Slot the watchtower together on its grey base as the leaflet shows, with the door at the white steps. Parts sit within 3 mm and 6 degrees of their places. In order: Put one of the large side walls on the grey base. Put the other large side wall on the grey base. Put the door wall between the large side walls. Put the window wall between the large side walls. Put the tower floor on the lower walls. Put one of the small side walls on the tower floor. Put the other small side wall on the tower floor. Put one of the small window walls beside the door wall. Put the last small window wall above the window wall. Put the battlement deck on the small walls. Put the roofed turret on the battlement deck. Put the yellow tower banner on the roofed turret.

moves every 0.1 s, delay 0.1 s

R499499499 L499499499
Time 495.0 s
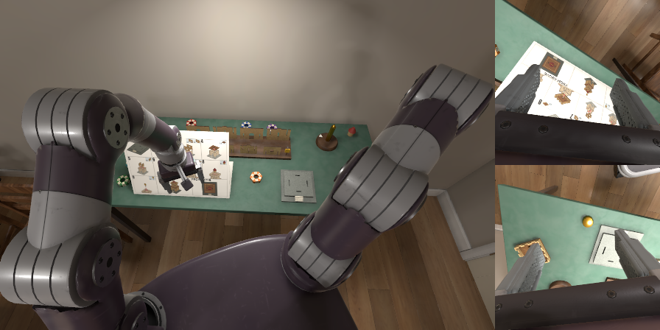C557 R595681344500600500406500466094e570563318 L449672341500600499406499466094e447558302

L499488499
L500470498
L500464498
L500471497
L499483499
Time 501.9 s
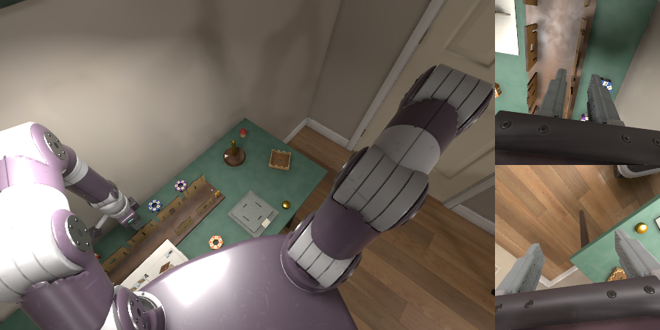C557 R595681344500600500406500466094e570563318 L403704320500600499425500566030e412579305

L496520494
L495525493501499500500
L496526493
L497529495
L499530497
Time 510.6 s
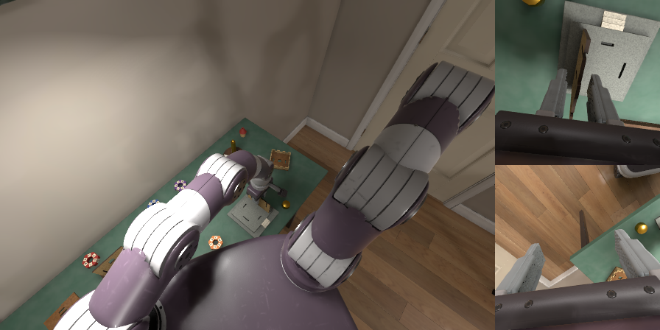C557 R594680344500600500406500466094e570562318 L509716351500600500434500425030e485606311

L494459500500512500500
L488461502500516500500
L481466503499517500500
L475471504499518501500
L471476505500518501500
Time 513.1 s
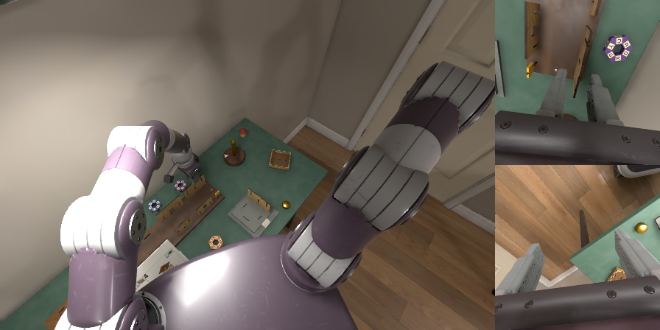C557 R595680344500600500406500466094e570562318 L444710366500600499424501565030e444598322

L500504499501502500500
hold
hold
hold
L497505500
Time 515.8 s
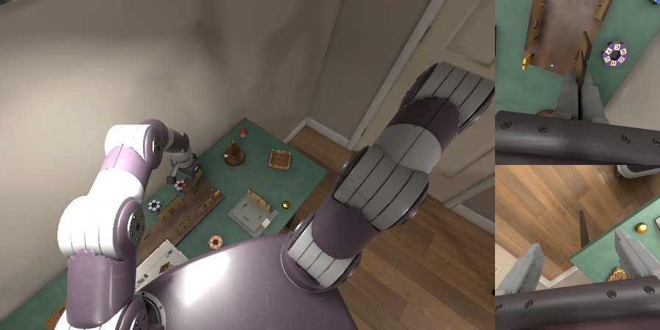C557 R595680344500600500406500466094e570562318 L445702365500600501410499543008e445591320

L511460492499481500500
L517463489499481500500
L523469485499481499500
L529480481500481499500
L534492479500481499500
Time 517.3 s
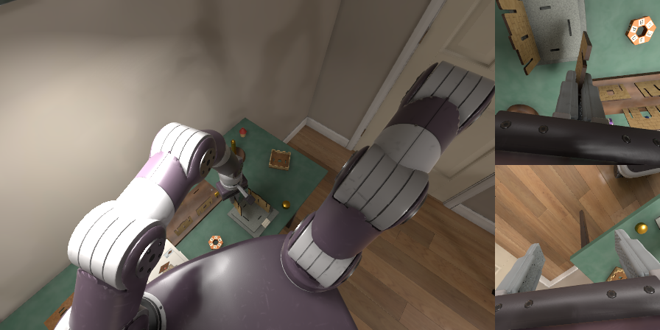C557 R594680344500600500406500466094e570562318 L489705340499600499418499443008e475587310

L522528486500483499500
L517527489500485499500
L510522493500489499500
L504516496500493499500
L500509498
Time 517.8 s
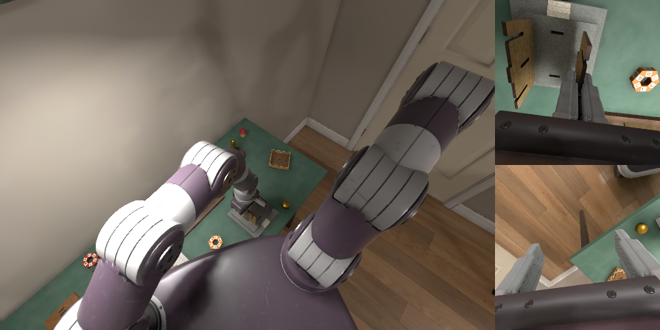C557 R594680344500600500406500466094e570562318 L496718336499600498434498425008e481598310

L499502499501499500500
hold
L500499498
hold
hold
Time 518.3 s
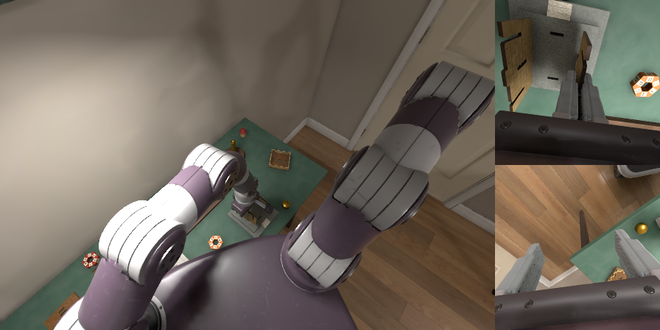C557 R594680344500600500406500466094e570562318 L497719336499600499435499424008e481599310

L500501499
L500504498
L500505498
L500505498501500500500
L500505499
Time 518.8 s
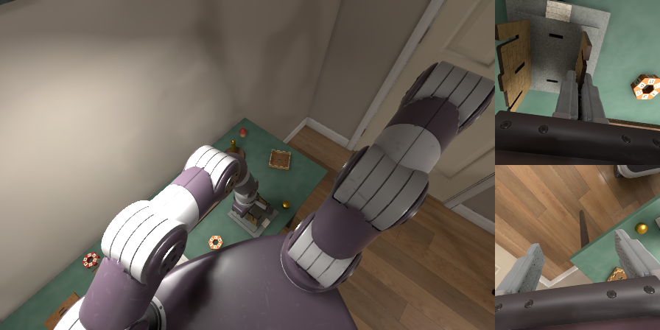C557 R594680344500600500406500466094e570562318 L497721335499600499434499424008e482601310

L499505499
L499505499
L499504499
hold
L499499498
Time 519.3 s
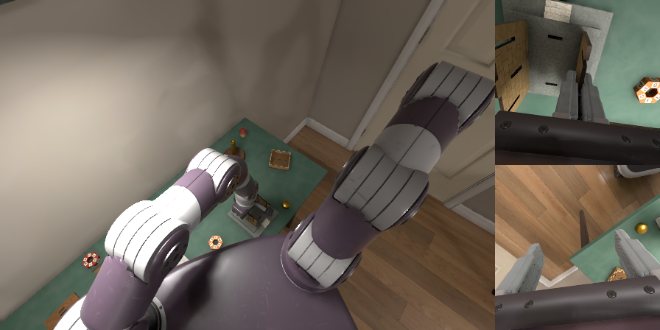C557 R594680344500600500406500466094e570562318 L497723335499600500434499424008e482603310

hold
L500499499
hold
hold
L499499499500500500510
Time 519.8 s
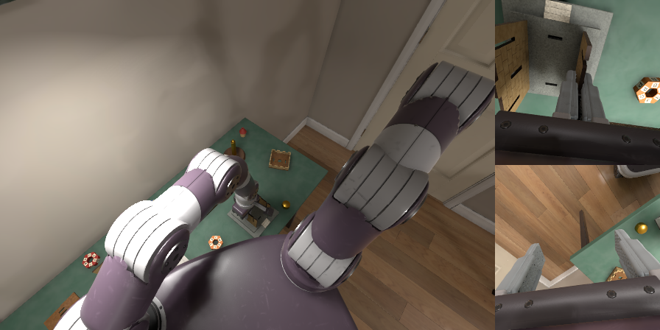C557 R594680344500600500406500466094e570562318 L497723335499600500434499424008e482603310

L499499499500500500503
hold
hold
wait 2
L500486499500500500519
L499472499500501500500
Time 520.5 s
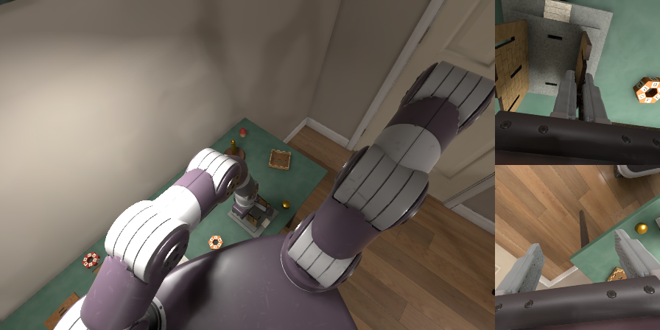C557 R594680344500600500406500466094e570562318 L497723335499600499434499424011e482601310

L497462499500505500500
L493459499500509500500
L485462500500514500500
L476468501500517500500
L469474502500518500500
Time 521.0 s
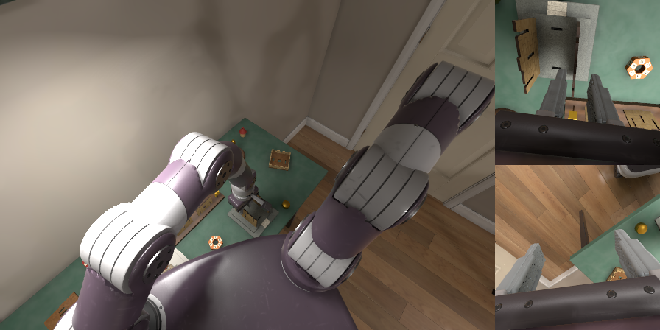C557 R594680344500600500406500466094e570562318 L492704336500600500423500436030e476583307

L466479502500518500500
L464483502499518501500
L462485502499519501500
L461487502500519501500
L460488503500518501500
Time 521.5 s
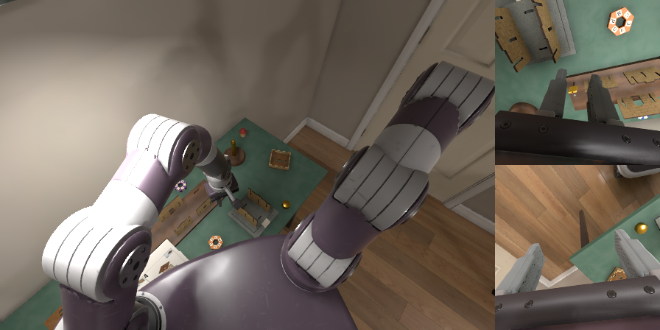C557 R594680344500600500406500466094e570562318 L475694337501600500406501465030e463574307

L460490503500518501500
L460491502500518501500
L460492502500518501500
L459494502500519501500
L459496502500518501500
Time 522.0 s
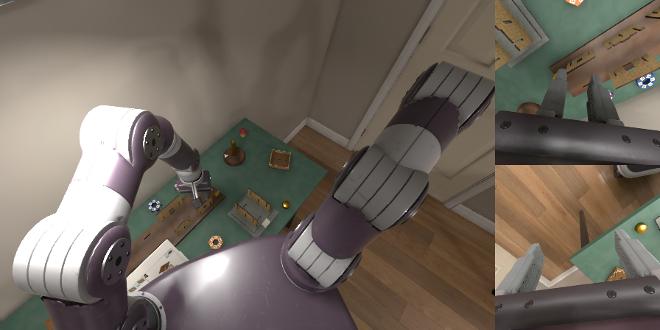C557 R595680344500600500406500466094e570562318 L454690339501600500400501497030e449570307

L459499503500518501500
L459503503500518501500
L460508502500518501500
L463513502501519501500
L466519502501519501500
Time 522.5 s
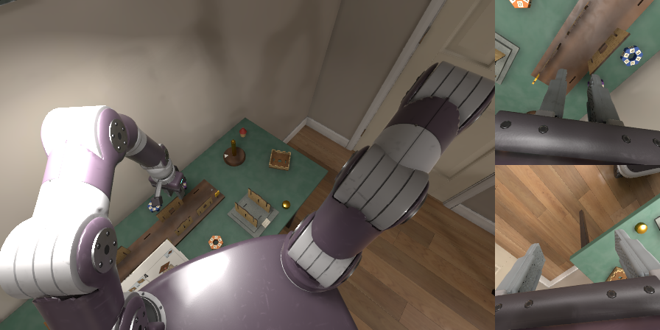C557 R595680344500600500406500466094e570562318 L434691341501600500405501530030e436573309

L471526502500518501500
L478531501500517501500
L486532500501517501500
L491530499501515501500
L495524499501512501500
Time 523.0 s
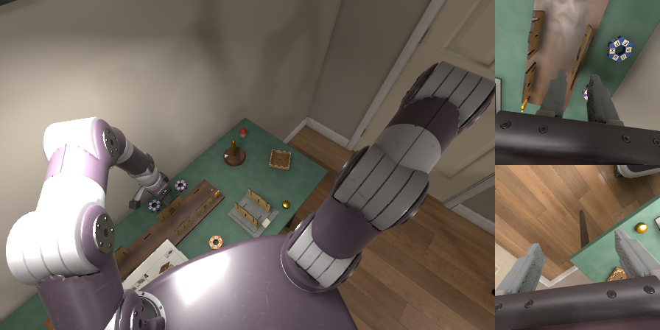C557 R595680344500600500406500466094e571562318 L423706342501600500419501559030e429587314

L498516499501508501500
L499508499
hold
hold
hold
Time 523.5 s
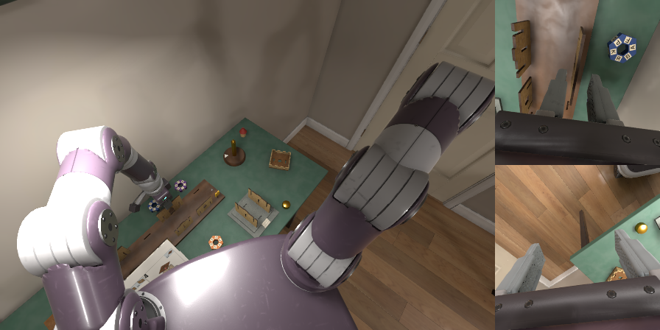C557 R595680344500600500406500466094e570562318 L422712342500600500425500566030e428591315

L500516498
L501531498
L501531498
L500521498
L500510498
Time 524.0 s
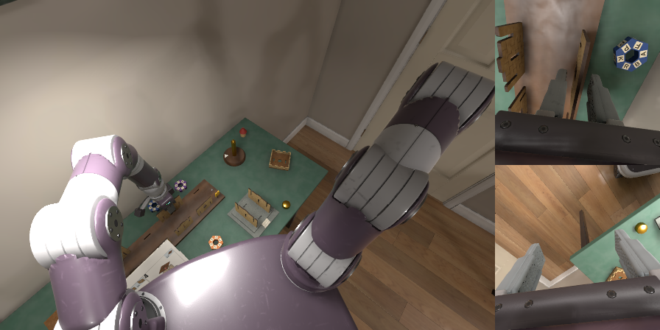C557 R595680344500600500406500466094e570562318 L422724342500600500425500566030e428602317

hold
L500499499
hold
L500500499500499500470
hold
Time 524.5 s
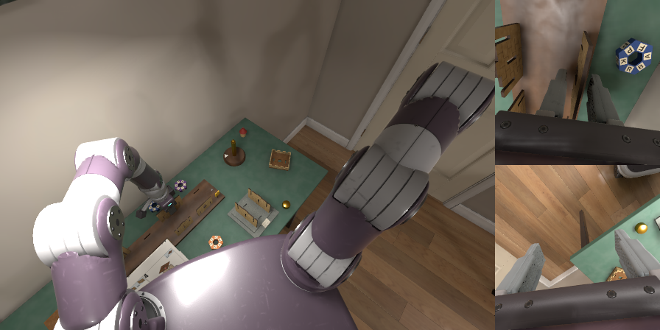C557 R595680344500600500406500466094e570562318 L422725342500600500425500566025e428602318

hold
hold
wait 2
L500485499
L504471498
L518463498
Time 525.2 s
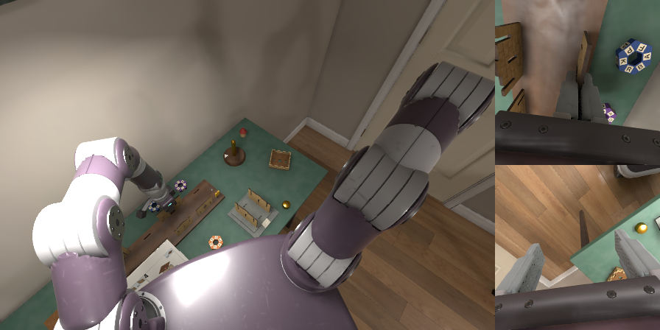C557 R595680344500600500406500466094e571562318 L423721342500600501424499566008e429597316

L532462497
L542463497
L548467496
L550471495
L550473495499500498500
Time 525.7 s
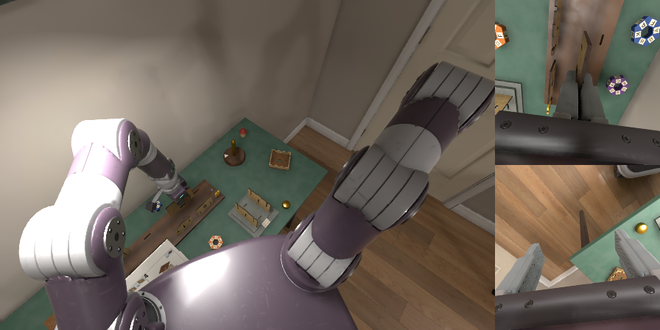C557 R595680344500600500406500466094e570562318 L442703341499600501425499566008e445580312

L550474496
L551475496
L552476495
L553477495
L555479496
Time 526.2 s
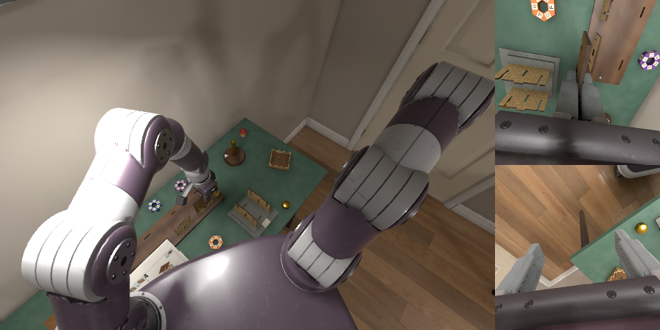C557 R595680344500600500406500466094e570562318 L469690339499600500425499566008e462571305

L555482496
L555487495
L555494495
L553506495
L548519496
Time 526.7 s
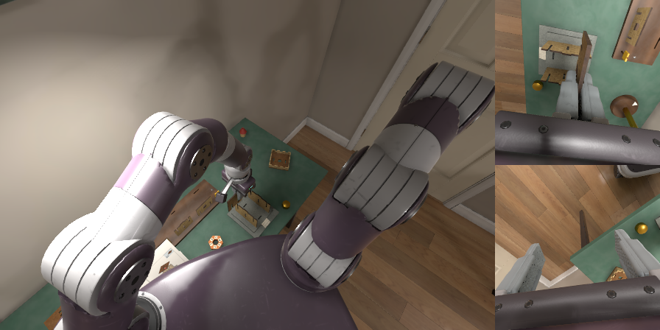C557 R594680344500600500406500466094e570562318 L497684338499600500424499566008e478572301

L535530497
L521536498
L509532498500500499500
L503524498
L501511499500500499500
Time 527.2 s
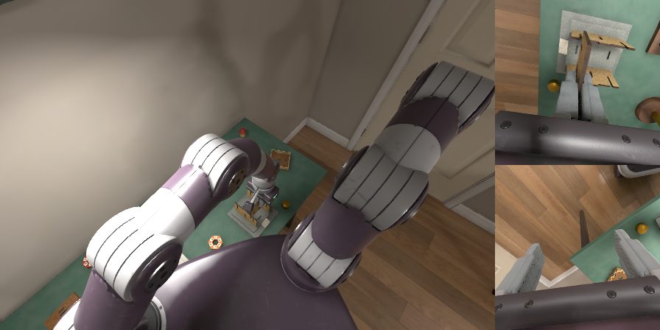C557 R594680344500600500406500466094e569562318 L510700337499600499425500566008e486587304

L500503499
hold
hold
L499500499
L499503499
L499505499
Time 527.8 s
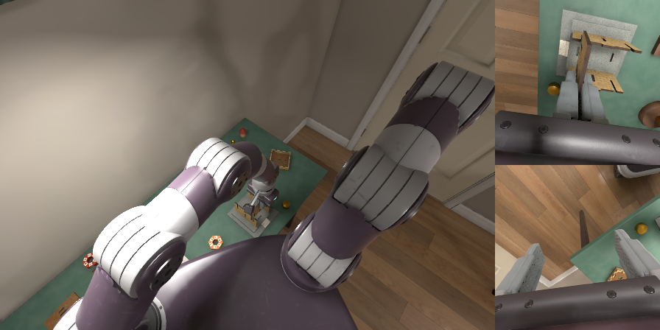C557 R594680344500600500406500466094e570562318 L511702337500600499425500566008e487588304

L499505499
L499504499
L499504498
L499503498
hold
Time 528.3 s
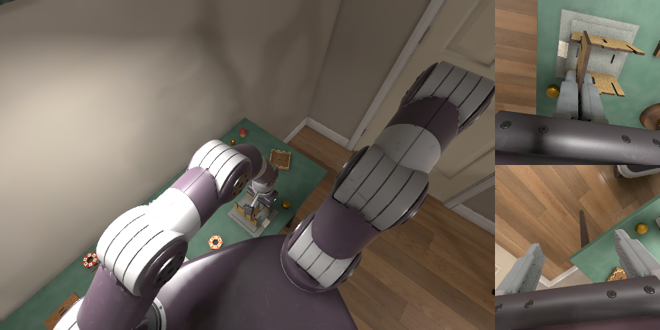C557 R594680344500600500406500466094e570562318 L510705336500600499425500566008e487590305

hold
hold
L499510499
L499521499
L499528499
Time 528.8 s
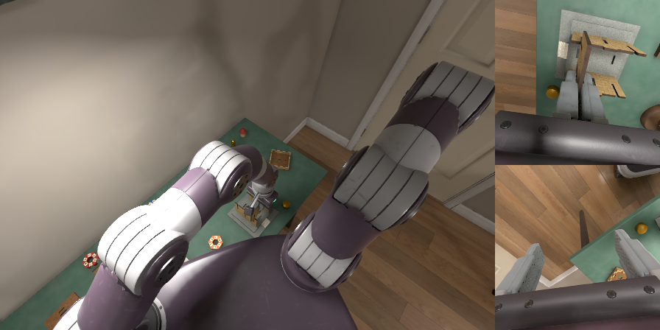C557 R594680344500600500406500466094e570562318 L510708337499600499425500566008e488595306

L499530499
L499524498
L499517498
L499508499
L499502499
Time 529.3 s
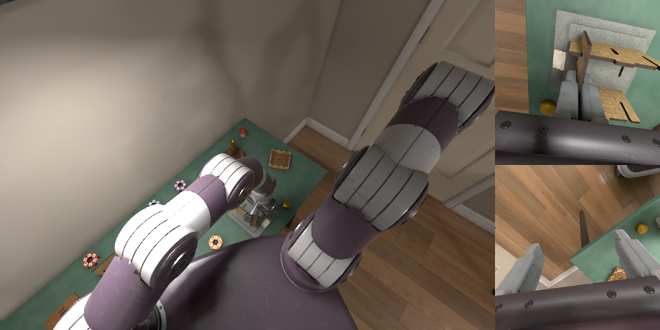C557 R594680344500600500406500466094e570562318 L510721336500600499425500566008e488604307

hold
hold
L500500499
L500502499
L499504498
L499505498
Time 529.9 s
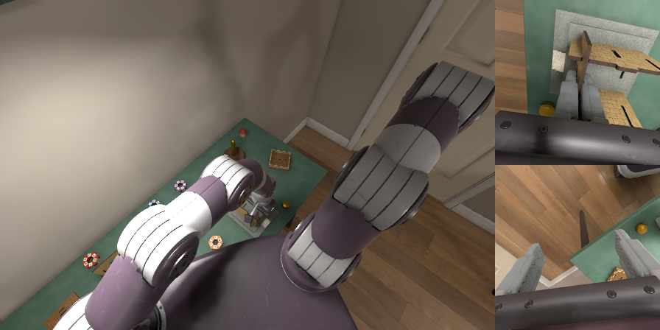C557 R594680344500600500406500466094e570562318 L510722336500600499425500566008e489606307

L499505498
L499504498
L499501499
L499500499
hold
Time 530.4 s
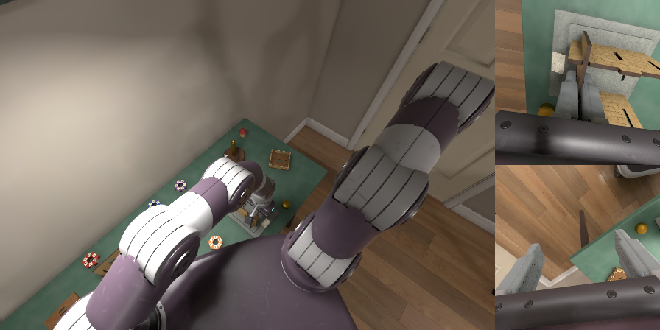C557 R594680344500600500406500466094e570562318 L510723337500600499425500566008e489607307

hold
L499500499500500500510
L499500499500500500503
hold
hold
hold
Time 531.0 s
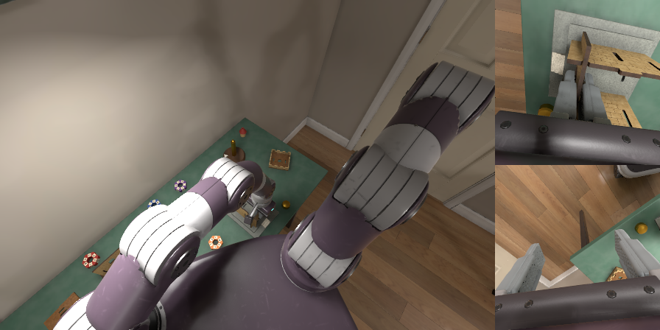C557 R594680344500600500406500466094e570562318 L510724336500600499425500566011e489607307

hold
L499485499500500500519
L497471499
L485464498
L470466497500500500500
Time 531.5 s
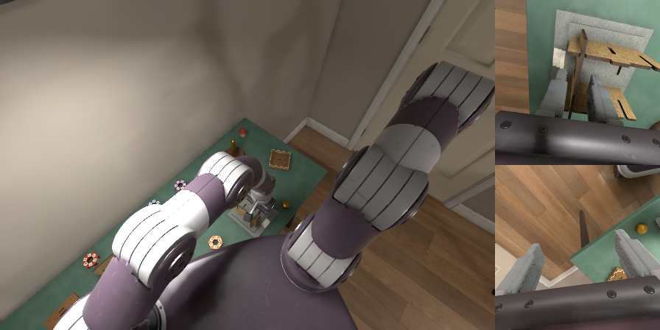C557 R594680344500600500406500466094e569562318 L508714336500600499425500566030e486597307

L456475497
L447485496
L442491495500500501500
L442495493501500501500
L443497491
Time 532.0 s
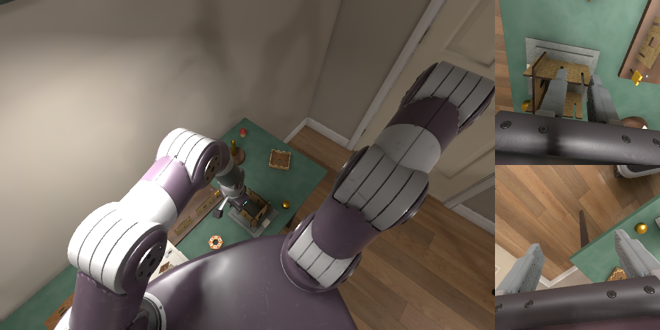C557 R594680344500600500406500466094e570562318 L482706334501600500425500566030e471585309

L443498490
L442498488
L442499487
L443500485
L443501483
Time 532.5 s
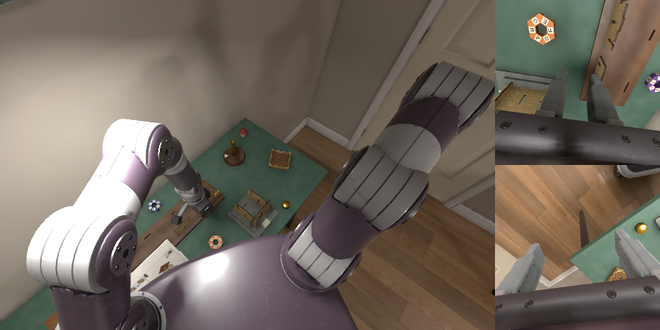C557 R595680344500600500406500466094e570562318 L452706329501600501425500566030e450581311

L444501481
L445501480500501501500
L445502478
L444502476e455500493
Re500501500 L446502475500500501500e455500492
